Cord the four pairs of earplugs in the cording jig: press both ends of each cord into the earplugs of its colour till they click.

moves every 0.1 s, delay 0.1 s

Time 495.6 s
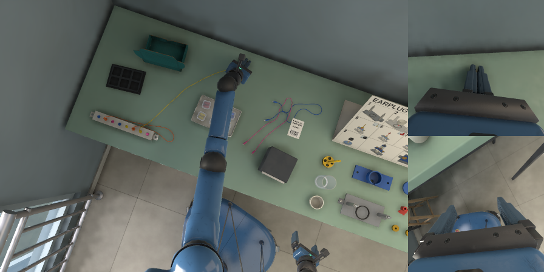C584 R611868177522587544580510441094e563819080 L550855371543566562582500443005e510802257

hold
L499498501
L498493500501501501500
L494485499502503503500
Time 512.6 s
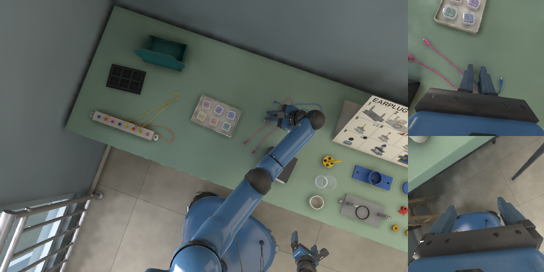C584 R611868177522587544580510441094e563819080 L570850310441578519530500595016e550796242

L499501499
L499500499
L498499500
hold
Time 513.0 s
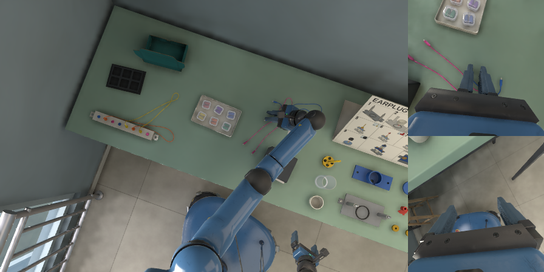C584 R611868177522587544580510441094e563819080 L570849310440578519530500595016e550796242

L499498500500499499500
L498497499500498495500
L497496500500496490500
L497497499500494486503
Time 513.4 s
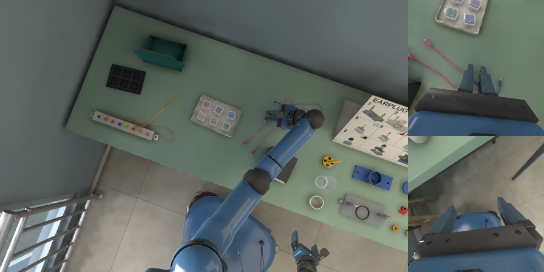C584 R611868177522587544580510441094e563819080 L570849310442579518529499596016e549798241

L499498498500492482500
L500500498499491480500
L502501497499491479500
L502501497499491479505
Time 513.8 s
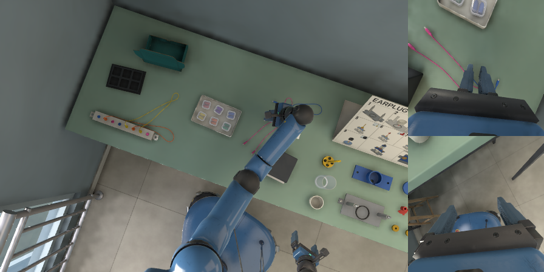C584 R611868177522587544581510441094e563819080 L569848309466593511515493599018e541805241

L502501498499491479500
L503501498500492479500
L503501498500492479500
L503501498499491479503
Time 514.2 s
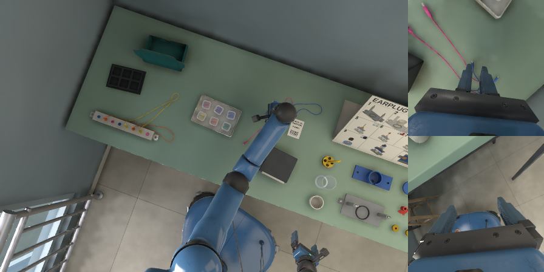C584 R611868177522587544581510441094e563819080 L571848308497600508499492600021e532812239

L503500498499491479500
L503500498499492480500
L502499499499492482500
L502498499499493484500
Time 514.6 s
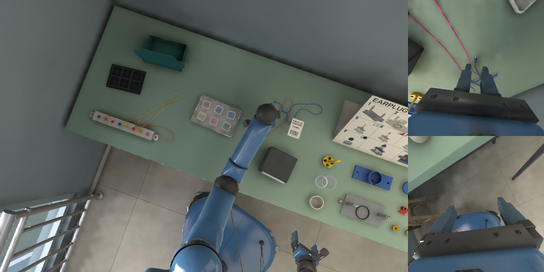C584 R611868177522587544581510441094e563819080 L572848307526596508484496599024e523818236

L502498499500496489500
L501500499500498494500
L500500500500499497500
L500500500
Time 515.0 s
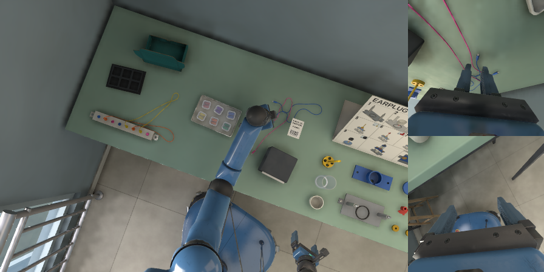C584 R611868177522587544580510441094e563819080 L572848307539591510478499597024e518821233

hold
hold
L500502500500500500489
L500504500
L500507501
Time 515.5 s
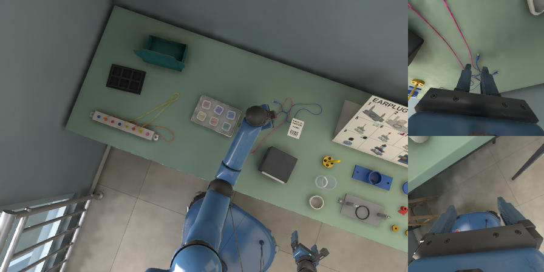C584 R611868177522587544581510441094e563819080 L573848307540591510478499597024e518821232

L501509501
L501511501500499499500
L501511500
L500511500
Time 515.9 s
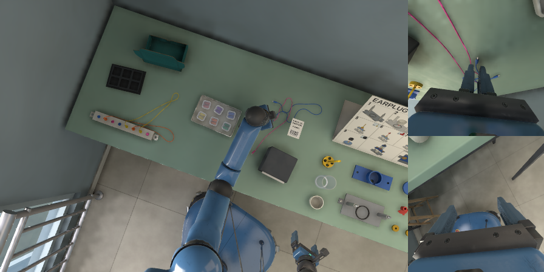C584 R611868177522587544580510441094e563819080 L573852307540591510477499597013e517822232

L500509500
L499506500
L499503500
L500502500
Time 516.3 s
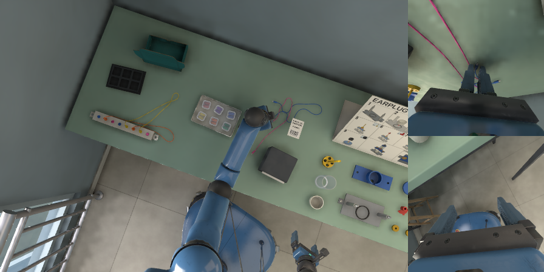C584 R611868177522587544580510441094e563819080 L573856307541591510477499597013e517822231

L500502500500500500487
hold
hold
hold
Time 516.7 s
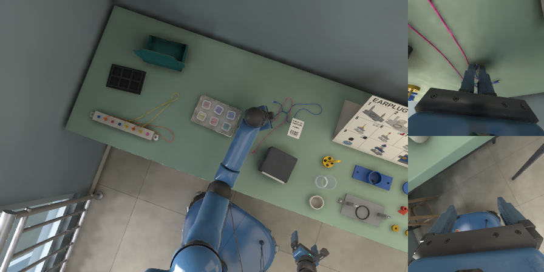C584 R611868177522587544581510441094e563819080 L573856307541591510477499597013e517822231

hold
hold
hold
hold
L499498500
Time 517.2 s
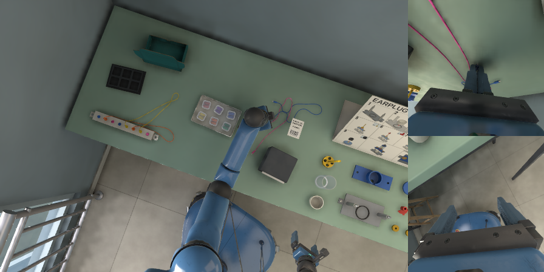C584 R611868177522587544580510441094e563819080 L573856307541591510477500597005e517823231

L497495501500501501500
L494490503500504500500
L490486506500509500500
L487487510499517500500
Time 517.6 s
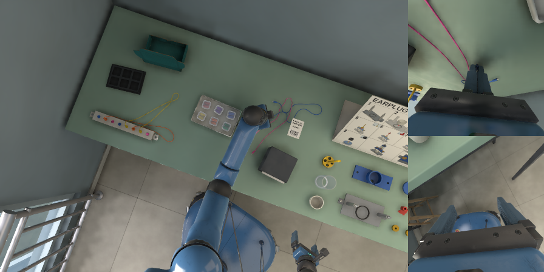C584 R611868177522587544581510441094e563819080 L571853308541591508481499598005e516822232

L486491515499524501500
L484495519500527500500
L482498522500528500500
L480502523500527500500
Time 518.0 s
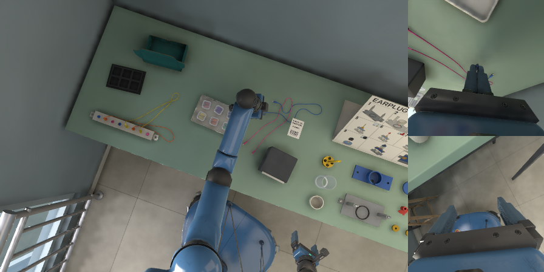C584 R611868177522587544581510441094e563819080 L564850315541591493518500598005e516814243

L480504523500524500500
L481507519500518500500
L482509514501511500500
L484510510501505500500
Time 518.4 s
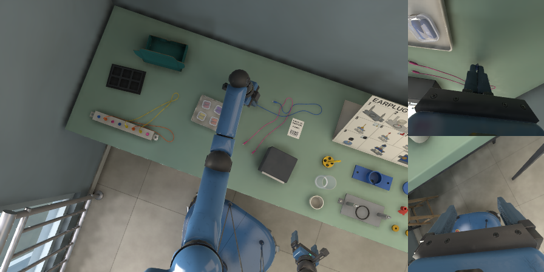C584 R611868177522587544581510441094e563819080 L556852324537591479548501588005e515800258

L486508508
L491506505
L495503503500500501523
hold
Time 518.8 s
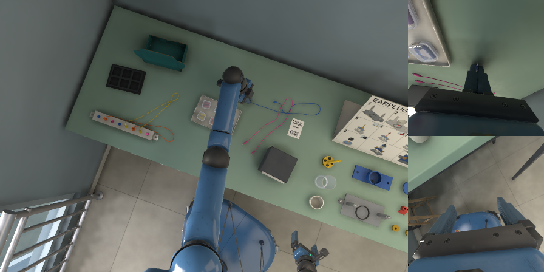C584 R611868177522587544581510441094e563819080 L551856327536591479550500586005e513796262

L499500500
hold
hold
hold
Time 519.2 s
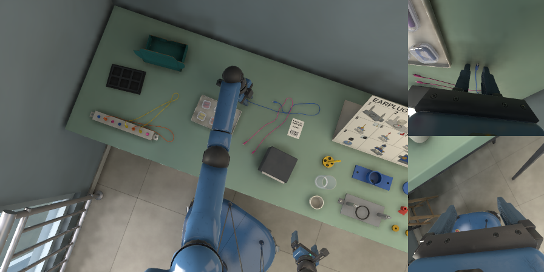C584 R611868177522587544581510441094e563819080 L550856327536591479550500586028e513795262

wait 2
L500496500
L500491501
L501483502501501503500
L501477504503501507506
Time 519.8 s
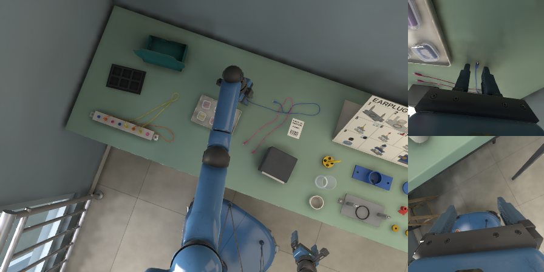C584 R611868177522587544581510441094e563819080 L550854328536591479550500586028e513795262

L501474506505501512500
L501474506507501516511
L501479507509500518500
L501486507511499520516
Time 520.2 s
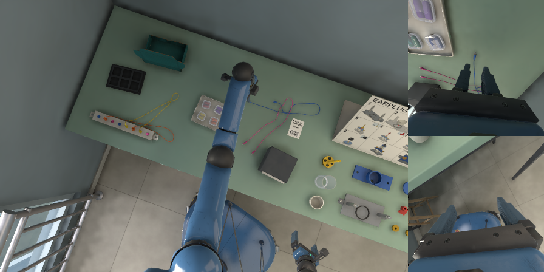C584 R611868177522587544580510441094e563819080 L550843330519597485551503586028e518794262

L500491505511499521500
L499495504511499521504
L499498502512499521500
L498499501512499520500
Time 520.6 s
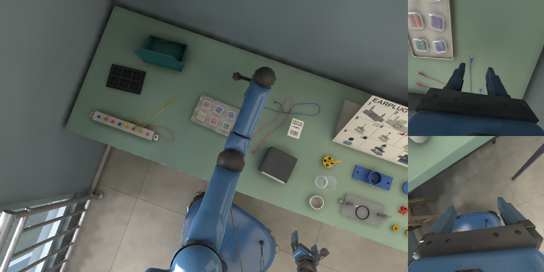C584 R611868177522587544580510441094e563819080 L550839333489599502549504587048e527794259

L497499499512500520500
L497500498512500520500
L497504496512500520500
L496507494512501520500
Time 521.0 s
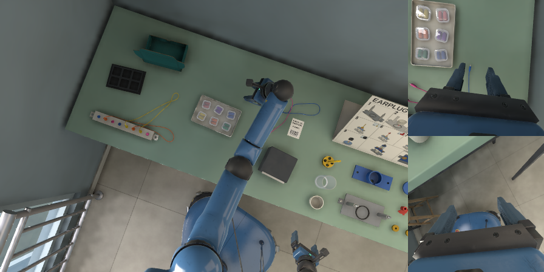C584 R611868177522587544580510441094e563819080 L549838332459589520547502588048e534798252

L496509494511502518500
L496511495509502516500
L497510496507502511500
L498507497504502506500
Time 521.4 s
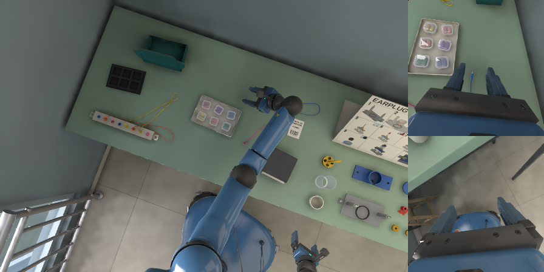C584 R611868177522587544580510441094e563819080 L548842330438570534549501587048e538803245

L499503498502501503500
hold
hold
L500500500
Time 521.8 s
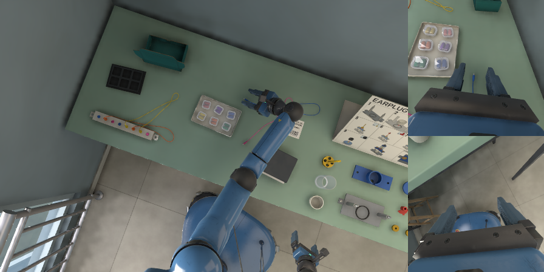C584 R611868177522587544580510441094e563819080 L547844329434565538550500586048e538805243

L500500500500500500496
L500503500
L500506500500499500482
L500510500
L500514500500499500483
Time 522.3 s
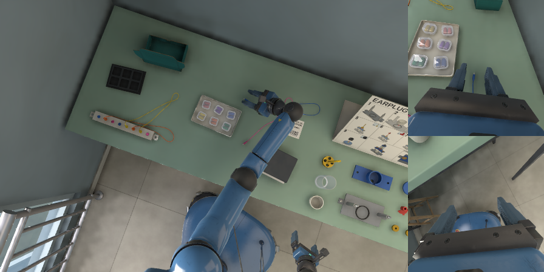C584 R611868177522587544580510441094e563819080 L547846329434565538550500587035e538804243

L500516500
L500514500
L500511500
L500508500
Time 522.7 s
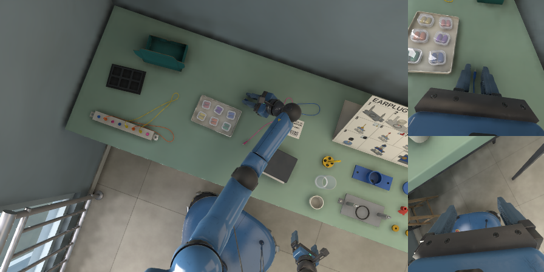C584 R611868177522587544580510441094e563819080 L547853329434565537549500587025e539803244

L500505500
L500503500
hold
hold
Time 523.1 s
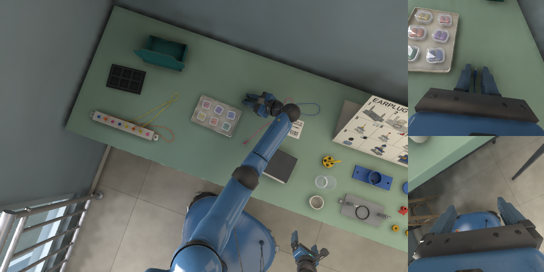C584 R611868177522587544581510441094e563819080 L547855329434565537549500587025e539802244

hold
L500501500499500499474
hold
L500501500500500500500
hold
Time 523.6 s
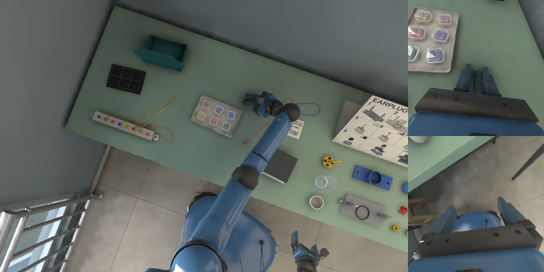C584 R611868177522587544581510441094e563819080 L547855329434565537549500587025e539802244

hold
hold
L499501500
hold
hold
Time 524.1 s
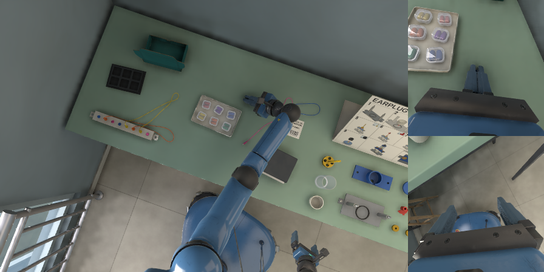C584 R611868177522587544580510441094e563819080 L547855329434565537549500587005e539802244

hold
L499498500
L498493501
L494486505501498498500
L488482509503496495500
L479481514504493491500
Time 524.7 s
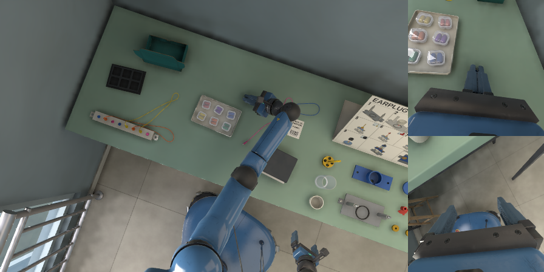C584 R611868177522587544581510441094e563819080 L546852330434566537548499588005e538803244

L470481520506490488500
L463483524507489486500
L459486526508489485500
L457488525509490485500
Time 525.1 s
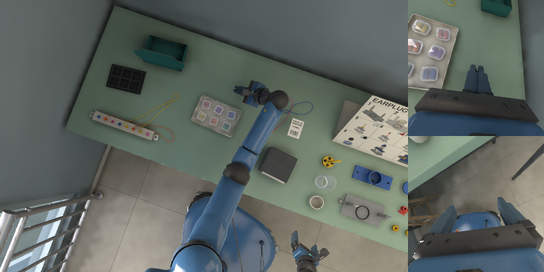C584 R611868177522587544581510441094e563819080 L534844339442574534534484593005e530804248

L457490524509490484500
L455493520509489482500
L453495516509488481500
L453497506508486480500
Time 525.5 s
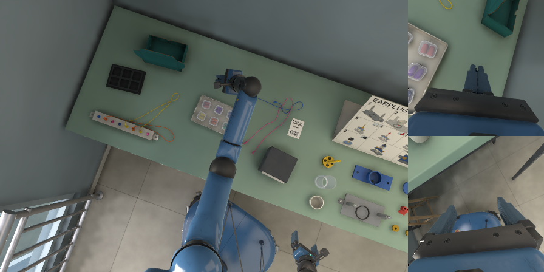C584 R611868177522587544581510441094e563819080 L515839349456582536512466593005e517805253

L454498496508484479500
L456498484507483480500
L459497474506483481500
L461497468505484483500
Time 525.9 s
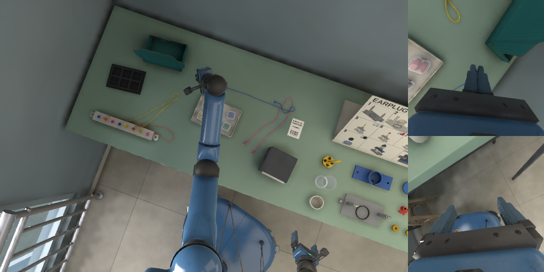C584 R611868177522587544581510441094e563819080 L494838348474589538478456587005e503811250

L462496466504486484500
L461495468504486485500
L458495472504486486500
L456495477505487487500
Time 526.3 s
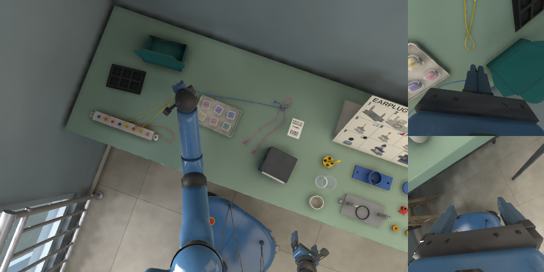C584 R611868177522587544581510441094e563819080 L477836334488591541448459575005e492820239

L454494480506487486500
L453494482506486486500
L453493483507486486500
L453494481507486485500
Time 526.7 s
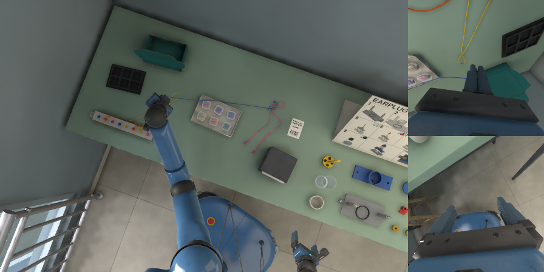C584 R611868177522587544581510441094e563819080 L457834324499588547426467559005e481823232

L454495479506486485500
L455497477505487486500
L455501475505488487500
L456505473504488488500
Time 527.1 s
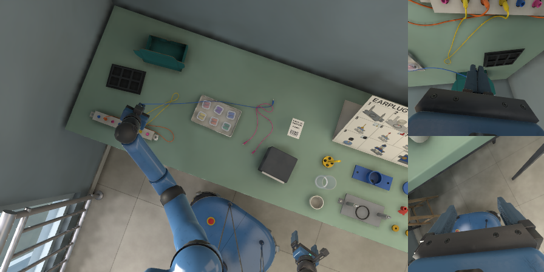C584 R611868177522587544581510441094e563819080 L436832315507583556410482539005e471823225

L458508473504489489500
L463512476503491492500
L470515479502492494500
L480517486502494496500
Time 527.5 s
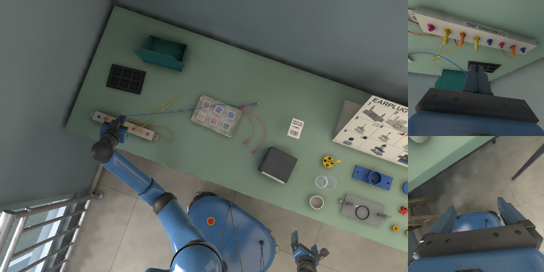C584 R611868177522587544581510441094e563819080 L417835304511577563403495523005e464824218

L488516492501497498500
L495512497500499499500
L499508499
hold
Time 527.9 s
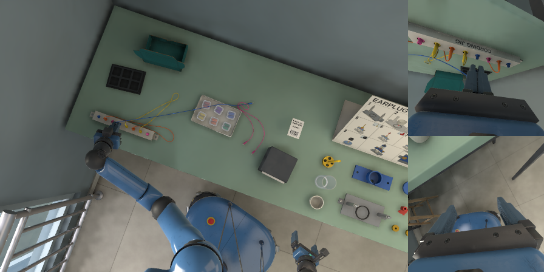C584 R611868177522587544581510441094e563819080 L411842300511576564401500517005e464825215

hold
L500500500
hold
hold
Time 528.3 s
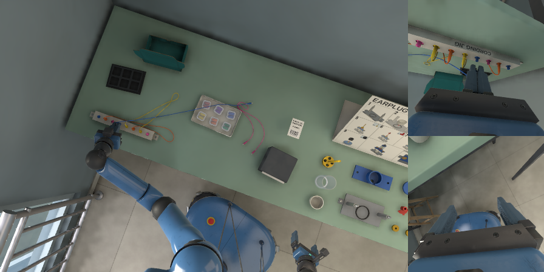C584 R611868177522587544581510441094e563819080 L411843299511576564401500517005e464825214

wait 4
L500502500
L501505500
L501508500
L500510500
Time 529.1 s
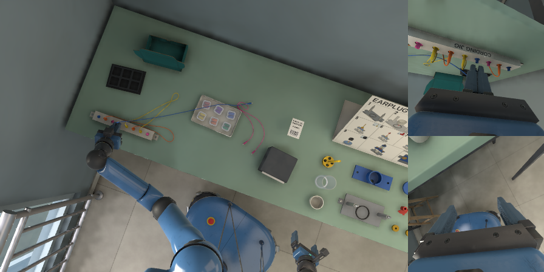C584 R611868177522587544581510441094e563819080 L411844300511576564401500517005e464825214

L500511500
L500510500
L500509499
L500512498
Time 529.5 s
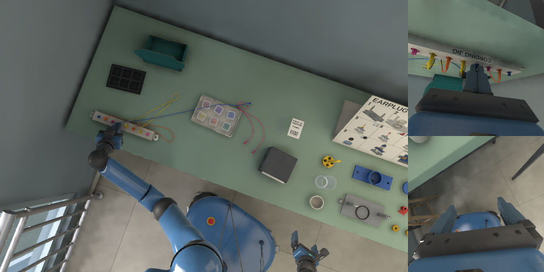C584 R611868177522587544580510441094e563819080 L411848300511575565401499517005e465826214

L500513499
L500513499
hold
hold
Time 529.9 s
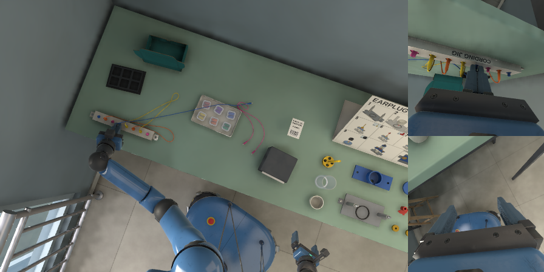C584 R611868177522587545580510441094e563819080 L411849299510574567401498517005e466826213

L501514500
L501513500
L501513499
L501514500
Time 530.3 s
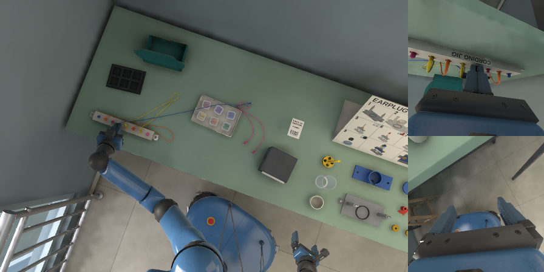C584 R611868177522587545580510441094e563819080 L411849299510574567401498517005e466826213

hold
hold
L501511499
L500508499
L500505499
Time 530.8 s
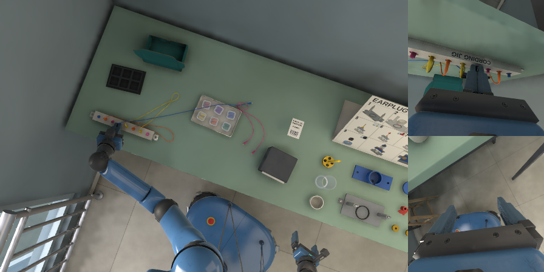C584 R611868177522587544580510441094e563819080 L411849299510574567401499517005e466826213

L500502499497500499515
hold
hold
hold
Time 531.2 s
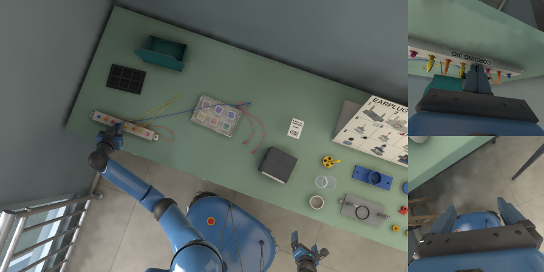C584 R611868177522587544580510441094e563819080 L411849299511575565401500517006e465826213

hold
hold
hold
hold
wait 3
